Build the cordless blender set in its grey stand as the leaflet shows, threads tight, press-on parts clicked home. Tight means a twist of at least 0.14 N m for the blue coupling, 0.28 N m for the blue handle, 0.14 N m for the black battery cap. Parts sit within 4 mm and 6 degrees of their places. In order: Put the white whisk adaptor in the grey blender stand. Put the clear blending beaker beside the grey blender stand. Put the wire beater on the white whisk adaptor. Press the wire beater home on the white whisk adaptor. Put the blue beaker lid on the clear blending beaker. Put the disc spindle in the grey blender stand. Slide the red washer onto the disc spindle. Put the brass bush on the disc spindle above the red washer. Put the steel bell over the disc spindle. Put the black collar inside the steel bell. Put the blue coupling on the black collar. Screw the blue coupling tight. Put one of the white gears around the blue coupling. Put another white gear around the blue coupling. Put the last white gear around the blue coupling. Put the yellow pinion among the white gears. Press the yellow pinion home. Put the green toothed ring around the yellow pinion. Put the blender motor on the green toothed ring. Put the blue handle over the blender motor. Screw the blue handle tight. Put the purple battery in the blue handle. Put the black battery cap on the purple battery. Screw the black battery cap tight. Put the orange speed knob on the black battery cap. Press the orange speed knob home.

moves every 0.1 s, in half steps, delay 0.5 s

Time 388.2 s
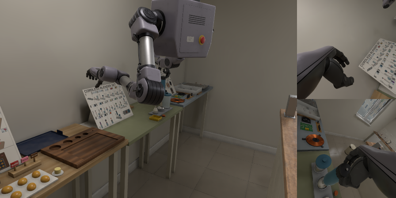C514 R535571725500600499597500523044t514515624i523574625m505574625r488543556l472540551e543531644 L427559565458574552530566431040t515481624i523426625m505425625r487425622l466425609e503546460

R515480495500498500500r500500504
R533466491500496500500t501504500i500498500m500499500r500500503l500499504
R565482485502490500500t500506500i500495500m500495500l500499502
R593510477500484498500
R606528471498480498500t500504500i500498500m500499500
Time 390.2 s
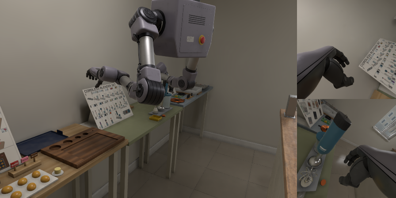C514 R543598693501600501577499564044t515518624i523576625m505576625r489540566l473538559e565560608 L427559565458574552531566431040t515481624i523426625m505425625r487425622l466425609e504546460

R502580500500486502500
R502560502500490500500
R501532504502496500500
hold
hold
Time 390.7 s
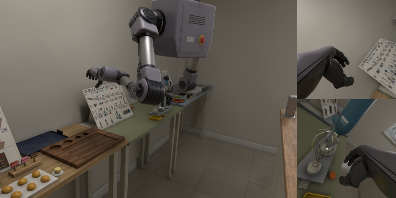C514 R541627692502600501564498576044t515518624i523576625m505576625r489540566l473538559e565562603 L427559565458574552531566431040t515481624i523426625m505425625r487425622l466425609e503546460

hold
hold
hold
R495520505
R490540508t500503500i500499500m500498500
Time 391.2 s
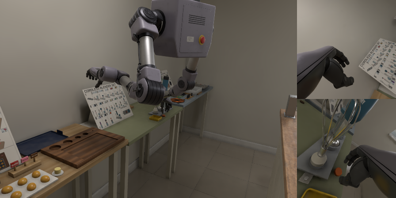C514 R541638692501600502560498580044t515518624i523576625m505576625r489540566l473538559e564561605 L427559565458574552531566431040t515481624i523426625m505425625r487425622l466425609e503546460

R490542508t500506500i500495500m500495500
R495532503m500495500
R500518500t500505500i500496500m500495500
Rt500504500i500496500m500495500
R500502500t500504500i500496500m500495500
Rt500504500i500496500m500495500
Rt500505500i500496500m500495500
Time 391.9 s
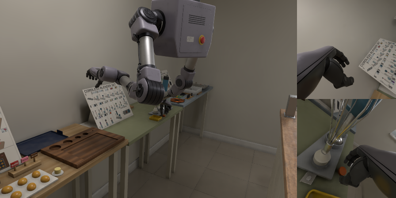C514 R540644693501600502560498580039t515520624i523575625m505574625r489540566l473538559e560559609 L427559565458574552530566431040t515481624i523426625m505425625r487425622l466425609e503546460

Rt501502500i500496500m500499500
Rt501500499i500496500
Rt501503499i500500499m500498499
Rt501510498i500498499m500495498r500500499l500500499
Rt501516497i500495499m500493498r500500497l500500497
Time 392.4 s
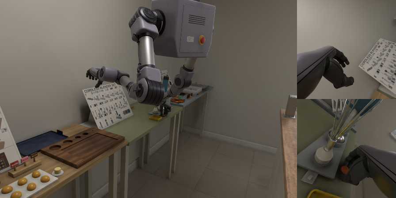C514 R540647693501600502560498580027t514526625i522568625m505566626r489540566l473538559e559558610 L427559565458574552530566431040t515481624i523426625m505425625r487425622l466425609e503546460

Rt502518495i499493498m500492497
Rm500491497r500500497l500500498
R502498500t501516496r500500497l500500498
R502470500r500500497l500500498
R500436500500496500500r500500497l500500498
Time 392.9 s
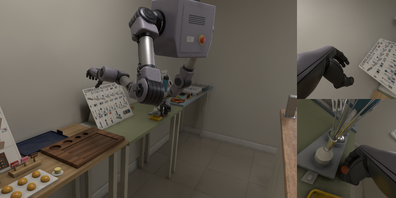C514 R540647693501600502560498580023t515527624i522565625m505564625r489540565l473538559e559559610 L427559565458574552530566431040t515481624i523426625m505425625r487425622l466425609e503546460

R500410500500494500500
R500398500498492500500r500501497l500501498
R500390500498492500500
R500388500500492500500
R500388500500492500500r500501499l500501498
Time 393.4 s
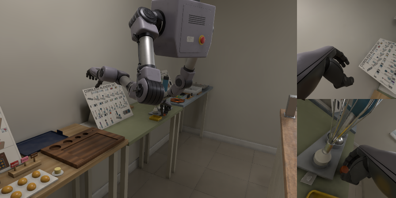C514 R540642693501600502560498580022t514528624i522565625m505564626r489540560l473538555e560559609 L427559565458574552530566431040t515481624i523426625m505425625r487425622l466425609e503546460

R500390500498492500500
R500392500498492500500
R500390502500492498500m500491496r500501499l500501499
R500390502500492498500
R498390508500492500500
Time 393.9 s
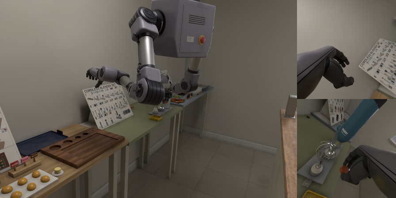C514 R540614693501600502554498584022t514528624i522565625m505564626r488541557l473539553e568562601 L427559565458574552530566431040t515481624i523426625m505425625r487425622l466425609e503546460

R495394523498492500500
R492406545498492500500
R487424571500492500500
R485442591500492500500
R484462595500492500500
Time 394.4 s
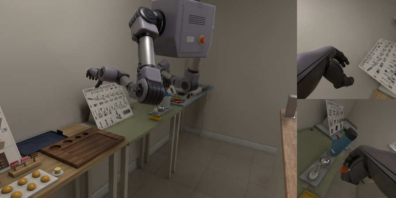C514 R540585693501600502547498588022t514528624i522565625m505564625r488543556l472540550e569562603 L427559565458574552530566431040t515481624i523426625m505425625r487425622l466425609e503546460

R484472593500494500500
R489490571500496500500
R491502551502496500500
R495506525
R498504508
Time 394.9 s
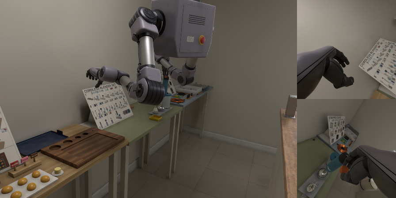C514 R537565710501600501541498591022t514528624i522565625m505564625r488543556l472540550e565555622 L427559565458574552530566431040t515481624i523426625m505425625r487425622l466425609e503546460

hold
hold
R511500498502500502500
R520500494503500505500
R526500493503500507500
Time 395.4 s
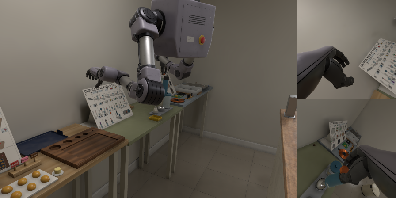C514 R535563724500600501537499593022t514528624i522565625m505564625r488543556l472540550e561547634 L427559565458574552530566431040t515481624i523426625m505425625r487425622l466425609e503546460

R526500493501500506500
R526498495501500506500
R522500494501500506500
R513500497501500504500
hold
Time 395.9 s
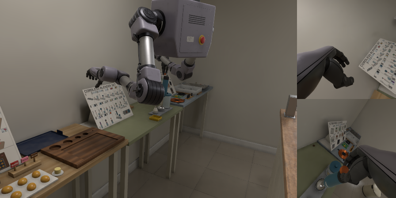C514 R537563724498600503537498593022t514528624i522565625m505564625r488543556l472540550e564548634 L427559565458574552531566431040t515481624i523426625m505425625r487425622l466425609e503546460

hold
hold
R500504498
R500508498
R500508498
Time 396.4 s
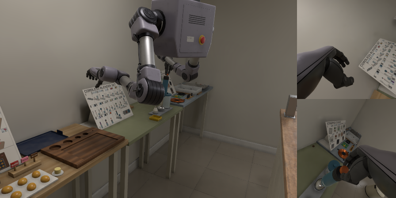C514 R542563722493600504537499593022t514528624i522565625m505564625r488543556l472540550e574549633 L427559565458574552530566431040t515481624i523426625m505425625r487425622l466425609e503546460

R500504500
R500504500
R498506500
R498506500
R500506500
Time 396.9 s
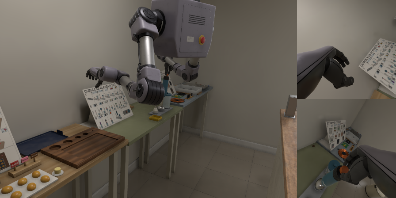C514 R542564722493600504537499593022t514528624i522565625m505564625r488543556l472540550e574550633 L427559565458574552530566431040t515481624i523426625m505425625r487425622l466425609e503546460

R500506500
R500506500
hold
hold
hold
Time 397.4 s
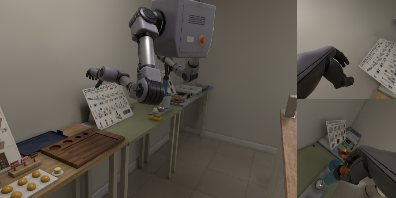C514 R542565722493600504537499593022t514528624i522565625m505564625r488543556l472540550e574550632 L427559565458574552530566431040t515481624i523426625m505425625r487425622l466425609e503546460

R496502501500500498500
R491502502
R487502501498500498500
R489502502499500496500
R489502502499500496500
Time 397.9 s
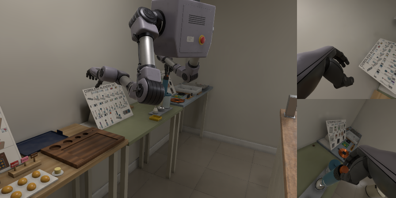C514 R542566722493600504537499593022t514528624i522565625m505564625r488543556l472540550e574550632 L427559565458574552531566431040t515481624i523426625m505425625r487425622l466425609e503546460

R489502502499500496500
R491502502499500496500
R491502502499500496500
R489502502
R489502502498500498500
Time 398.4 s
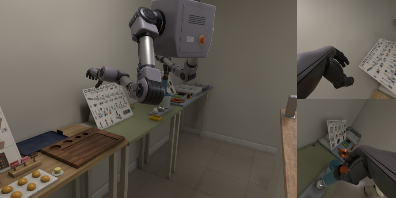C514 R540566723496600504537498593022t514528624i522565625m505564625r488543556l472540550e570550632 L427559565458574552530566431040t515481624i523426625m505425625r487425622l466425609e503546460

R489502502499500496500
R489502504499500496500
R489502502
R491502502498500498500
hold
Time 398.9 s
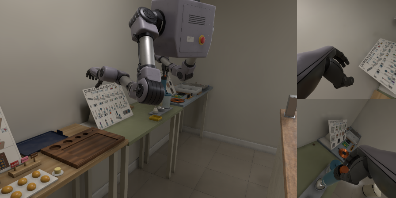C514 R537566723499600502537498593022t514528624i522565625m505564625r488543556l472540550e565549632 L427559565458574552530566431040t515481624i523426625m505425625r487425622l466425609e503546460

R498502500500500498500
hold
hold
Rt501512497i500495499m500493498
Rt500504499i500498500m500498499
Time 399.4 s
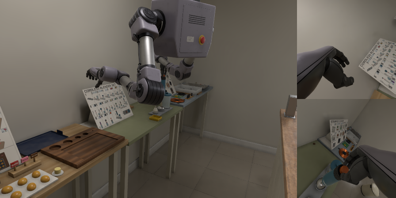C514 R535566724502600501537498593022t514528624i522565625m505564625r488543556l472540550e561548633 L427559565458574552530566431040t515481624i523426625m505425625r487425622l466425609e503546460

Rt500499500i500501500m500501500
hold
Rt500499500i500501500
Rt500499500i500501500m500501500
R500500500t500497500i500503500m500503500
Rt500493500i501507500m500508500r500499503l500499503
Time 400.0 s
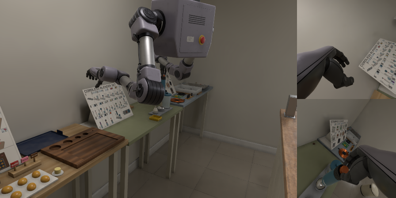C514 R535566724503600501537498593024t514527624i522566625m505565625r488543556l472540550e561548633 L427559565458574552530566431040t515481624i523426625m505425625r487425622l466425609e503546460

Rt501495500r500499505l501498505
Rt501498500i500503500m500504500r500499505l501497506
R500496500r500499506l500499505
R500478500500494502500m500499500r500499505l500500504
R500462500500486502500t500503500m500498500r500499504
R500468500497482503500t500506500i500496501m500494500
R498486500497482503500
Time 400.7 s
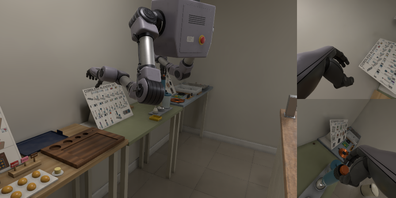C514 R535566724503600501537498593038t515520624i523573625m505573626r488542559l473538554e561548633 L427559565458574552530566431040t515481624i523426625m505425625r487425622l466425609e503546460

Rt500505500i500495500m500494500
R500500498t500504500i499494500m500494500
Rt500504500i499493500m500494500
Rt500504500i499494500m500494500
Rt500504500i499493500m500494500
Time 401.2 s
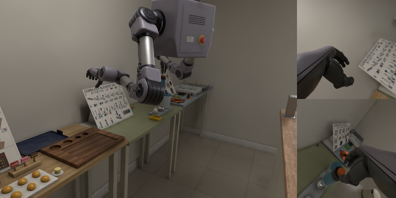C514 R534561724500600500528500596031t515525624i523571626m505569626r489540566l473538559e563547635 L427559565458574552530566431040t515481624i523426625m505425625r487425622l466425609e503546460

Rt500504500i499493500m500494500
Rt500505500i499493500m500494500
Rt500505500i499493499m500494499
Rt500505500i499494499m500495499
Rt500505500
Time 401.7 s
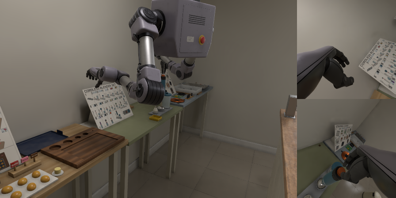C514 R534560724500600500525500597015t515531624i522562626m505560626r489540566l473538559e564547635 L427559565458574552530566431040t515481624i523426625m505425625r487425622l466425609e503546460

Rt500505500m500499500
Rt500504499i500498500m500498500
Rt502516494i499492497m500493497r500500498l500500499
R500504500t503523490i499487494m500490494r500500497l500500497
R500510500t501513495i499493497m500495497r500500497
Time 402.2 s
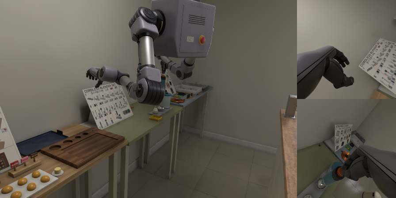C514 R534560724500600500525500597000t515538625i521551625m505551625r489540566l473538559e564547635 L427559565458574552530566431040t515481624i523426625m505425625r487425622l466425609e503546460

R500512500t501505498i500496498m500499499r500500497l500500498
R500512500t500502499i500498499m500501500r500500497l500500498
R500512500r500500497l500500498
R500510498r500501498l500501498
R500510498m500499500
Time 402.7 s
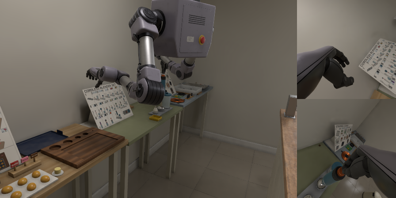C514 R534561724500600500525500597000t515543624i521551625m505548624r489540563l473538557e564547635 L427559565458574552531566431040t515481624i523426625m505425625r487425622l466425609e503546460

R501512496t502514494i499492497m500494497r500501501l500501500
R503516495t504528486i499484493m500487493r500500501
R503520495t506538478i498478489m500483489r500501499l500500499
R502522492r500501498l500501498
R502524490r500501497
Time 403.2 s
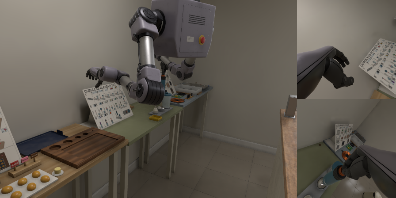C514 R534563724500600500525500597000t515542624i521552625m505550624r488541559l473538554e564548634 L427559565458574552530566431040t515481624i523426625m505425625r487425622l466425609e503546460

R502524490l500501498
Rt506530483i499482491m500487492
Rm500488492
hold
hold
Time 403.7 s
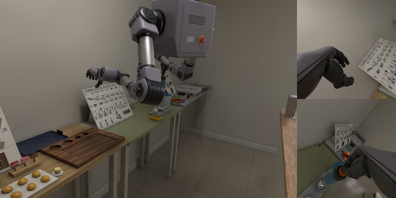C514 R534564724500600502525498597000t514545623i521551625m505547623r488542558l472540553e565548633 L427559566458574552530566431040t515481624i523426625m505425625r487425622l466425609e503546460

R502518492m500487492
R501510494m500488492l500500501
R500502498t504521489i499488494m500494495r500499502l500499502
R500494500t502502498i500502500m500506500r500499505l501498505
R500486500t501489501i501509500m500513502r500499505l501498506
R500482502t500487502i501508500m500512502r500499506l500499506
R500488502r500499505
hold
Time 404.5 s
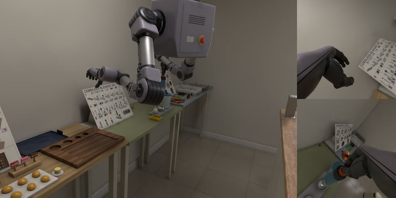C514 R534564724500600501525499597000t515545623i521552625m505547623r488542557l472540552e565548634 L427559565458574552531566431040t515481624i523426625m505425625r487425622l466425609e503546460

hold
hold
R507478495
R519458490t500499500i500501500m500501500
R541456478t500495500i500505500m500505500
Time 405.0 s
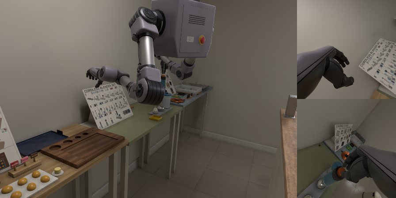C514 R534561724500600500525500597013t515533624i522561626m505561625r489540565l473538559e564547635 L427559565458574552530566431040t515481624i523426625m505425625r487425622l466425609e503546460

R560472468t500492500i501508500m500508500
R565482463t500490500i501510500m500510500
R560488466t500489500i501511500m500511500
R549492472t500489500i501511500m500511500
R539496478498498500500t500489500i501511500m500511500
R521498488t500491500i501508500m500508500
